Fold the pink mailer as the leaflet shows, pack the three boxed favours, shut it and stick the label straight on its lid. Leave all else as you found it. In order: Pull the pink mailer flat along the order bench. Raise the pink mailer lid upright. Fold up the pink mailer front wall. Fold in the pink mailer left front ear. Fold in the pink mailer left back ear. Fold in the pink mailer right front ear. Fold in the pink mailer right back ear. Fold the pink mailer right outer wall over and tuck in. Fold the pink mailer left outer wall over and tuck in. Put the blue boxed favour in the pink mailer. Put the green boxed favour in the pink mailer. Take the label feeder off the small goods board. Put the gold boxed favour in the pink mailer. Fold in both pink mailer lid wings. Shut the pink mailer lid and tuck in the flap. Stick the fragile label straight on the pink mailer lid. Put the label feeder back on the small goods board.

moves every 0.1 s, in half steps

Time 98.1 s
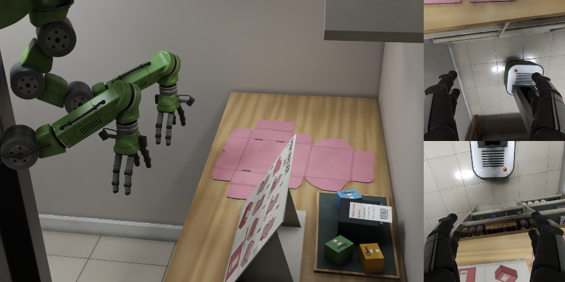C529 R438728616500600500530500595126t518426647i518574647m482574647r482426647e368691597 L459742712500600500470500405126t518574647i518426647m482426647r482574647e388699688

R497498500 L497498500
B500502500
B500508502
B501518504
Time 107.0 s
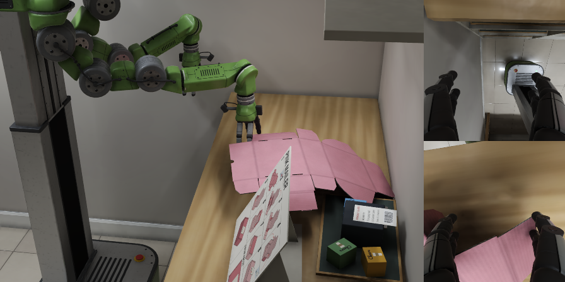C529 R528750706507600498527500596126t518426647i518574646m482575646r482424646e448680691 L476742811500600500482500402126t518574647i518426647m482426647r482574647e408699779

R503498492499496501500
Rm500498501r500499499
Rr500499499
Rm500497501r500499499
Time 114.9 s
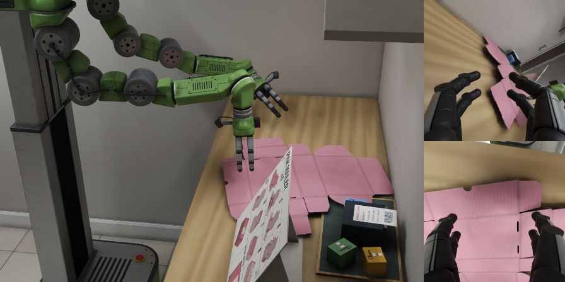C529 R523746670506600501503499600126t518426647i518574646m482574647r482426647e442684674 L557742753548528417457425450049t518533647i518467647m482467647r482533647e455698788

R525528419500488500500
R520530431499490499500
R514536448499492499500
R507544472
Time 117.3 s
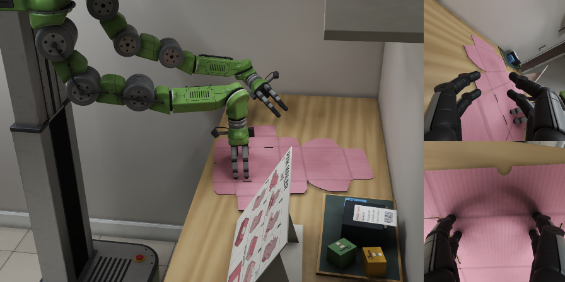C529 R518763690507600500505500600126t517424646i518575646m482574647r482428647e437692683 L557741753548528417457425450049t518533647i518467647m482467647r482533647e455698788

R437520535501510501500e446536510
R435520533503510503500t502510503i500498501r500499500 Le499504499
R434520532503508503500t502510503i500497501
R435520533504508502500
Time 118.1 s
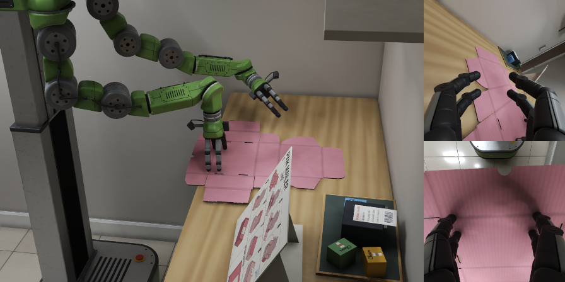C529 R498763702507600499516500599126t518425646i518576646m482574647r482426647e418699686 L557741753548528417456425450049t518533647i518467647m482467647r482533647e455699788

hold
R487520501i500495502
R487520501t502512504i500495502
Ri500494502
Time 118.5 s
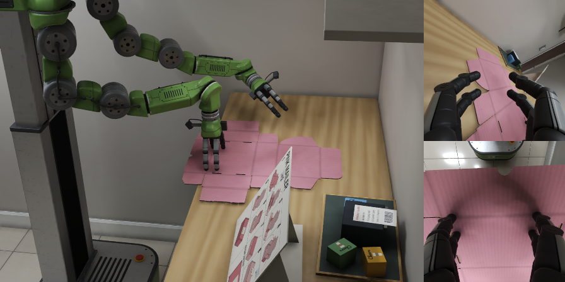C529 R497763703507600499516500599126t518425646i518575646m482574647r482426646e417699686 L557741753548528417457425450049t518533647i518467647m482467647r482533647e455699788

Rt502512504
Rt502513504
hold
R487518501
R487506501503500503500i500493502
R493494501503498506500t503514504
R519490496t502512503i500493502
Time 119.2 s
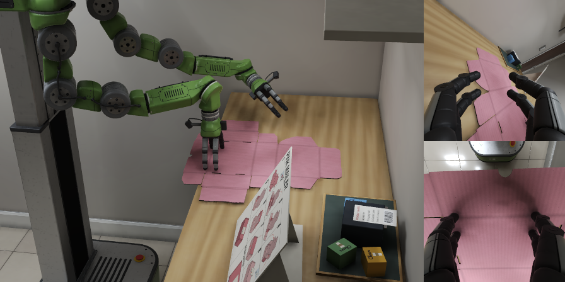C529 R496763703504600499515501599125t520431648i518572647m482574647r482426646e418699686 L557741753548528417457425450049t518533647i518467647m482467647r482533647e455699788

R547488492t501507502i500496502
R571492488503500497500t500501500i500503500
R580498485502500493500t499495499i500505499
R553510489t498490497
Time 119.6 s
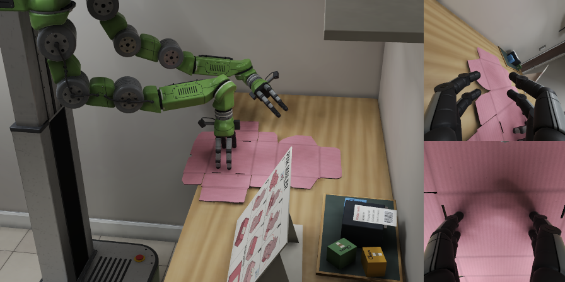C529 R510761701505600500515499599120t521436649i518572648m482574647r482426646e430695687 L557742753548528417457425450049t518533647i518467647m482467647r482533647e455699788

R517522495t498490497
R497522497t498492497i500501499
R487522498t497495498i500501499
R462522500503500503500
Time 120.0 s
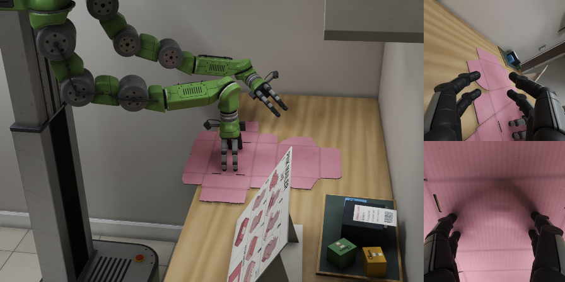C529 R513763701506600499515499599126t519426646i518573647m482574647r482426646e433694687 L556741753548528417457425450049t518533647i518467647m482467647r482533647e455699788

R433522505503500506500
R412520509503500509500
R403518511503502509500t501502502r500501501
R412518511503502509500t502503502i500498501r500502501
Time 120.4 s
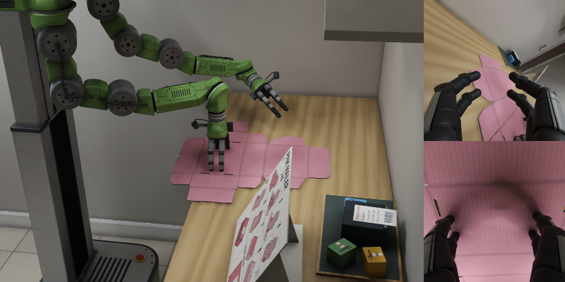C529 R499763703503600500516499599126t516422645i518575646m482574647r482424646e421698686 L557742753548528417457425450049t518533647i518467647m482467647r482533647e455699788

R429518509t502504502m500501500
R456518506501500507500t502505502i500498501r500503501 L499500499
Rt502505502r500503501
Rt502505502r500503501
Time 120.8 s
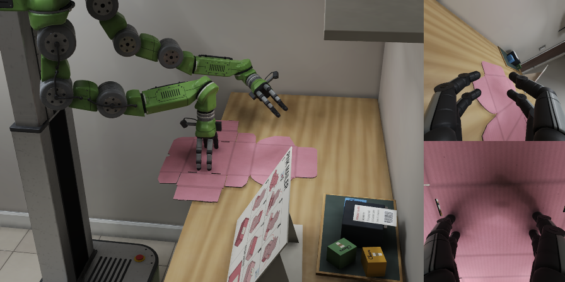C529 R491763704501600500517500599126t518423646i518575646m482575647r482425646e415699686 L557741753548528417457425450049t518533647i518467647m482467647r482533647e455699788

Rt502506502i500497502
Rm500499500r500504502
Rt502506502
Rt502506502i500496502
hold
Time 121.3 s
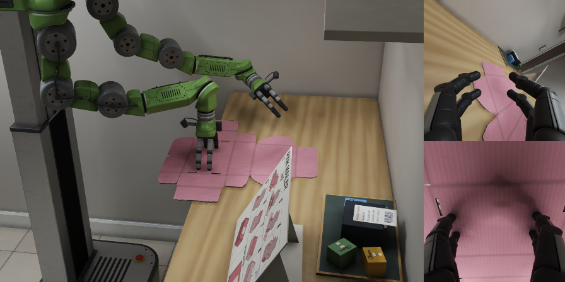C529 R491763704500600500516500599126t519425646i518575647m482575646r482425646e415699686 L557742753548528417457425450049t518533647i518467647m482467647r482533647e455699788

R487520498503502500500t501506503r500505502
R487520498500502492500i500496501 L494498500499498499500
R486522500498500480500t500507502i500496501 L490498501
R484522498498500474500i500495501r500505502
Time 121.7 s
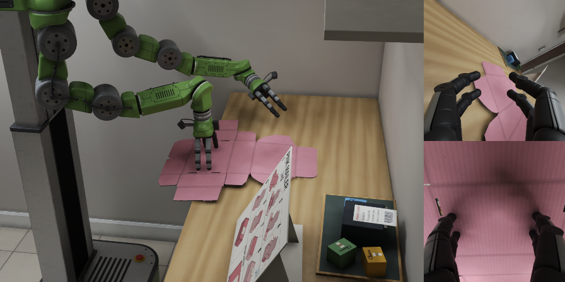C529 R491763704511599498516500599126t519425646i518575646m482575646r482425646e411701685 L556741753549527417456425450049t518533647i518467647m482467647r482533647e454700788

R486522500498500474500
R487522498498500474500t500507503m500498501r500505502
R487522498498500474500i500494502 L500502494
R489522500498500474500t499507503r500506502 L498502477
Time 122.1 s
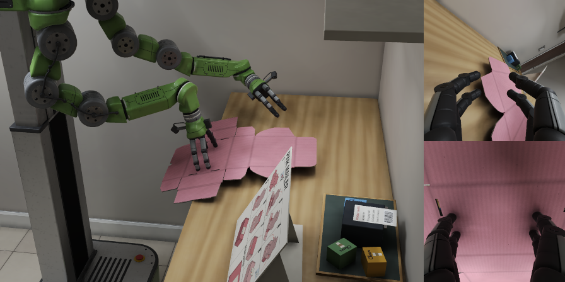C529 R490763704530595495517500599126t519425646i518575646m482575646r482425646e400705684 L555741753549527417457425450049t518533647i518467647m482467647r482533647e454700788

R490522498499500476500t499508503i500494503 L493504455
R493522498500500486500 L489506433
Ri500494503m500498502 L487506425
R500520497504498507500i500493503 L491506437
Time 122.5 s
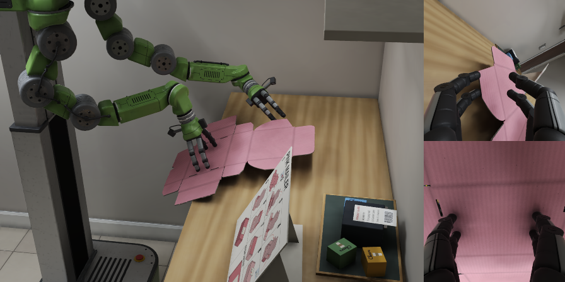C529 R489763704538592493517500598126t518425646i518575646m482575646r482426646e393708682 L553742741549527417457425450049t518533647i518467647m482467647r482533647e450703782

R503520497505498514500t500508503m500497502 L497502459
R507518496505498520500 L505500479
R513518496506498524500 L509498489m500503499
R520518495506498527500m500496501 L512494492
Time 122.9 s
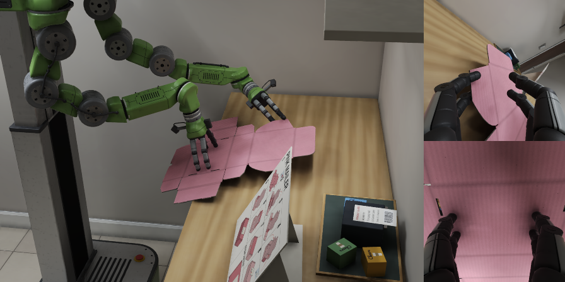C529 R490763704525597496517500599126t519425647i518575647m482575647r482425646e400705684 L553742736549527417456425450049t518533647i518468647m482464647r482533647e449703780

R524518494506498527500i500493503r500506503 L513492490m500505499
R530520491506498527500t499509502i500493502 L517490489i500499500m500506499
R533522491506498527500t498509502m500496501 L519490488500502500500m500508499
R533524491506500524500 L517486489501504499500i500497500m500510499
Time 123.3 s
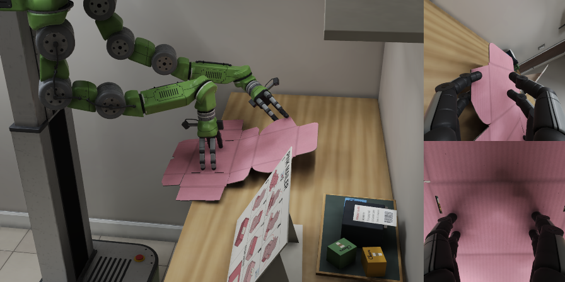C529 R495763703507600499517500599126t519426646i518574647m482574646r482425647e415700686 L556740734549527417455426450046t518533647i518471646m482461647r482533647e452702779

R529524492506500521500 L510482490502506496500m500512498
R519522493t498508503 L492478494499512487500i500494501m500513498
R504522496r500507502 L472474496498518480500i500493501m500515497
Rt498507503 L458474499498522477500i500492501m500517497
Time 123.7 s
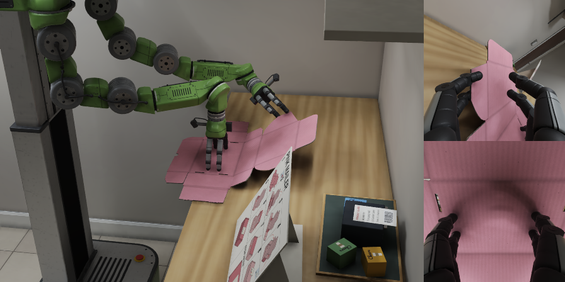C529 R499763703500600500518500598126t519427647i518574646m482574646r482425647e424696687 L555735733545522413445430454045t518533647i518471646m482459648r482533647e452701780

L455478499498522477500i500492501m500519496
L453484497498522477500i500491502m500522496
L452490496498522480500i500490502m500524495
L451494494499522482500i500489502m500526494
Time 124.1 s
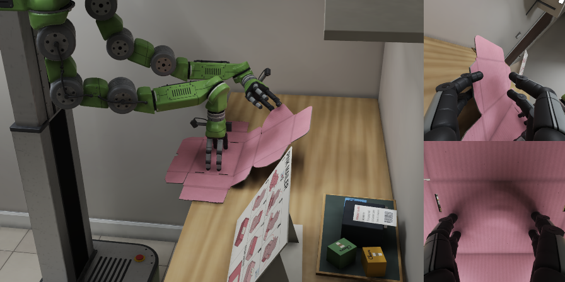C529 R499763703500600500518500598126t519427647i518573647m482574646r482426647e424696687 L545730733534513407426443465045t518533647i518472646m482457647r482533647e450703781

L451496494499522482500i500487502m500528494
L452494496498522480500i500487502m500528493
Rt498506502 L453496497499522482500i500486502m500527494
L452500499499522482500i500484501m500528493
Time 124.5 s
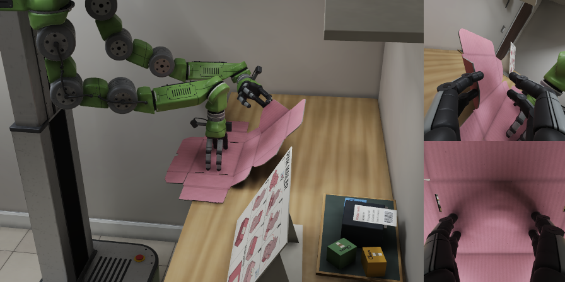C529 R499763703500600500518500598126t518427647i518574647m482574646r482426647e424696687 L536727733522508403413457476044t518533647i518473646m482462646r482533647e448705782

L452502499498520480500i500482501m500528493
Ri500495502 L452506499498520480500i500481501m500529493
L453510497499520482500i500479501m500531493
R494520497502498496500 L453512494499520482500i500478501m500532493
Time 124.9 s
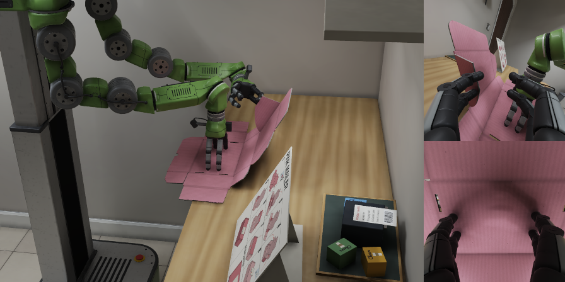C529 R499763703500600500518500598126t518427647i518574647m482574646r482426647e424696687 L527727734511505401404474488043t518533647i518474646m482460646r482533647e446706783

R492520497500498489500 L452514493499520482500i500477501m500534492
R490518498499498479500t498505502i500495503 L451516491501522483500i500476500m500536492
R490518498497498473500m500498501 L452518490499522484500i500475500m500538492
R490518498497498470500m500501500r500500501 L454520492498522483500i500478500m500539491
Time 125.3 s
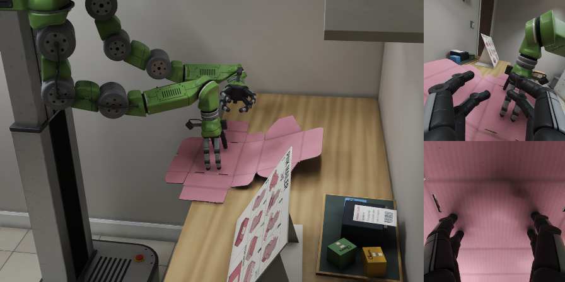C529 R499762703515599498518500598126t518427647i518573647m482571647r482432648e416700686 L517729733499505400401488501064t518533647i518453647m482490640r482533647e445707783

R490518498497498470500m500502500r500496499 L461514496498520480500i500506500m500492503
R490520498495498469500i500496501m500502499r500495498 L465518498499516479500i500515500m500477507
R490520498497498467500 L466520496501514477500i500514500m500475507
R490520498495498469500 L466522496502510476500i500508499m500485503
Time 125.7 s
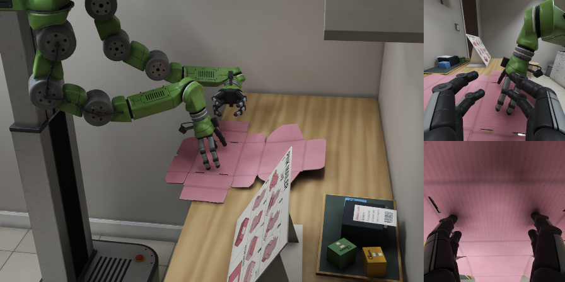C529 R498761703536593494518499598126t517426647i518574647m482573647r482427647e404705684 L509733733489506401401505512052t518533647i518465647m482472646r482533647e444708783

R492520497495498469500t500505502 L466524496504508475500
R492520497495498469500t501505502 L469526496504508475500
R492522497495498469500 L472528496504508475500i500501500
R492522497495498469500t502505501i500495501 L475528499505508473500
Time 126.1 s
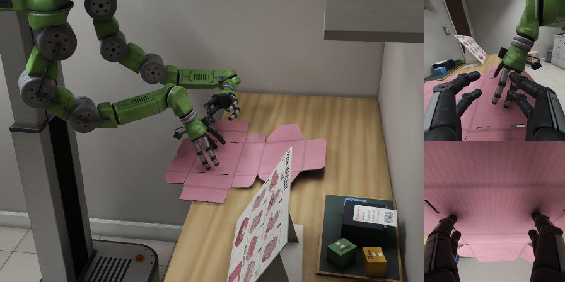C529 R497761703555583491517499598126t516426647i518574647m482574647r482426647e392709682 L502739733485511402404523517050t518533647i518467646m482468647r482533647e439711782

R492522497494498470500 L476530501505508473500
R492522497495498474500t503505502 L479528504504508472500
R493522498496498479500t503505502 L479532504502508473500
R494522497498498486500 L481532504504508472500
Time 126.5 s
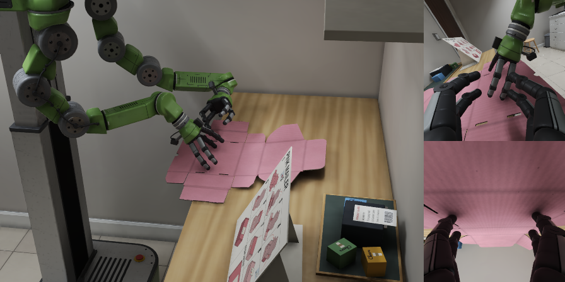C529 R496760703569571489517499599126t517425646i518574646m482574647r482426647e384712679 L497745734483517403412541523050t518533647i518467646m482468647r482533647e436714781

R496522496499498493500t504506502 L484530504504508475500
Ri500495503 L491520503502506484500
R499522496500498500500
L501502499501500499500
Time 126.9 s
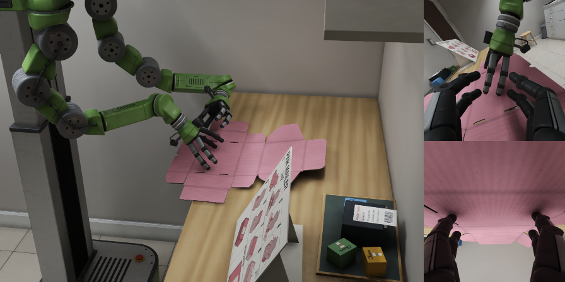C529 R496760703571570489516499599126t518425646i518574647m482574647r482426647e383713678 L495748734481519404417550526050t518533647i518467646m482468647r482533647e435715781

hold
Rt504506503i500494502
hold
hold
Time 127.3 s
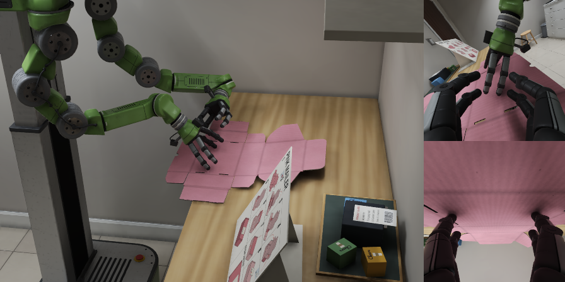C529 R496760704571570489516500599126t518425647i518574647m482574647r482426647e383713678 L495748734482520404417550526050t518533647i518467646m482468647r482533647e435715781

Rt503507502
Rt503507502
Ri500495502
L504502499
L506504497
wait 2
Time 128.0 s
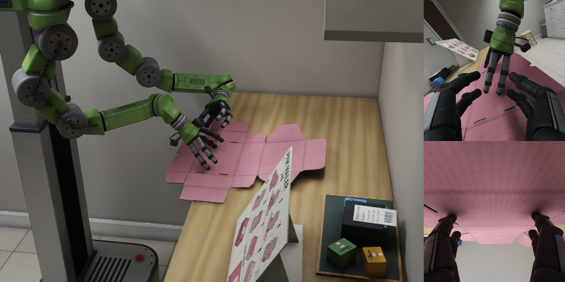C529 R496760703571570489516500599126t518425646i518574647m482574647r482426647e383713678 L496749734481520404417550526050t518533647i518467646m482468647r482533647e435715781

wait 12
Ri500494501
hold
hold
Ri500494502
Ri500494503
hold
hold
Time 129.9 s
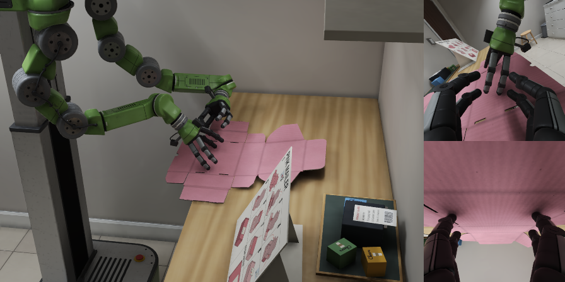C529 R496760704571570488516500599126t518425646i518574646m482574647r482426647e383713678 L496748734482520404417550526050t518533647i518467646m482468647r482533647e435715781

hold
Rt503507502
hold
hold
Rt503508503
hold
Ri500493503
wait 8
Rt504508503
hold
L504498499500500503500
L510486496498496513500
